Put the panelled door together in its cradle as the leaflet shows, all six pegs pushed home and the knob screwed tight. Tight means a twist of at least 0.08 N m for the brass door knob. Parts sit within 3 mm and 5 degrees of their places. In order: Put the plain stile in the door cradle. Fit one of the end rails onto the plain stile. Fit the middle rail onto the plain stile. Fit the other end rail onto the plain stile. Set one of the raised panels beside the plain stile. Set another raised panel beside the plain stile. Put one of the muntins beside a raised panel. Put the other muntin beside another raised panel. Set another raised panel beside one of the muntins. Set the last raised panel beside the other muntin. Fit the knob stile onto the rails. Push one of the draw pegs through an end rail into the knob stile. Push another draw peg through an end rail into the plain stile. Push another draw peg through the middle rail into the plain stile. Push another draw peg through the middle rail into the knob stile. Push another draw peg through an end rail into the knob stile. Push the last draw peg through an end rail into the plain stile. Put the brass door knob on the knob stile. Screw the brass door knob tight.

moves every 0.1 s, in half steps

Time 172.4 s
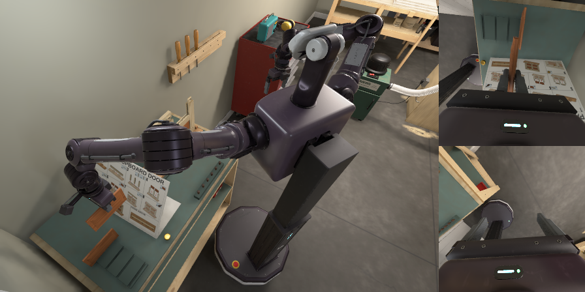C549 R584685509500600500587500550110e648591479 L411691339500600500413500550014e479590323

L518408558
L519412563e516476510
L521422570e509486506
L521432576
L525446585
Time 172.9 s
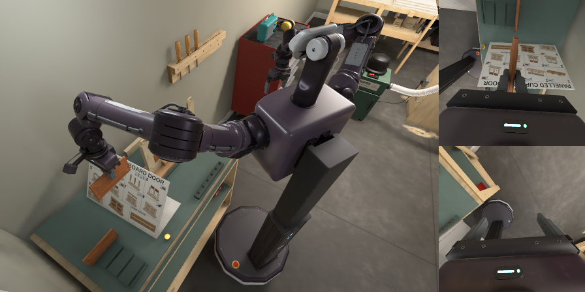C549 R584685509500600500587500550110e648591479 L416669359500600499413500550014e483583326

L527460594
L528474598
L529486601
L529496603
L529502603502500501500
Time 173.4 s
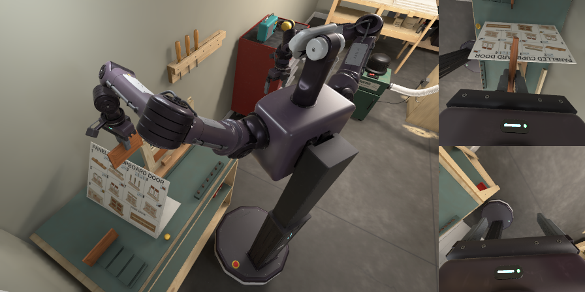C549 R584685509500600500587500550110e648591479 L423665387500600499413500550013e477582333

L529506603
L529508601
L529512601e469496564
L529516601e471498571
L527520602e468506574
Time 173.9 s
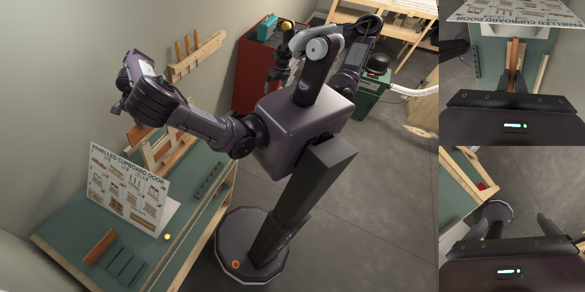C549 R584685509500600500587500550110e648591479 L430669416500600499413500550013e468583349

L525522600
L524520591
L523518578e484508568
L517512552e483514547
L507506527e488512528
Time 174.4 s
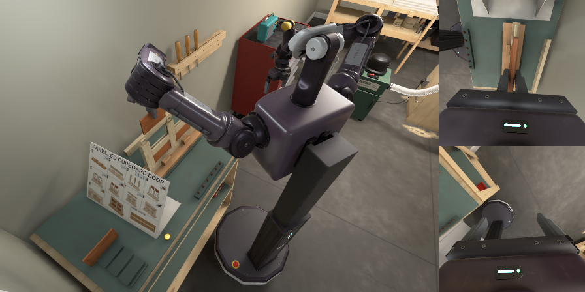C549 R584685509500600500587500550110e648591478 L435675437500600499413500550013e462585366

L504500509
hold
hold
hold
L501498498
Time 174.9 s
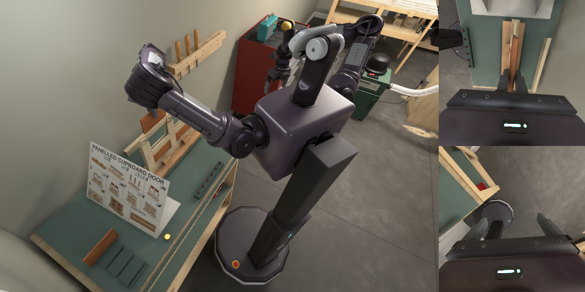C549 R584685509500600500587500550110e648591478 L436675437500600500413500550013e462585368

hold
hold
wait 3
L501498496
hold
hold
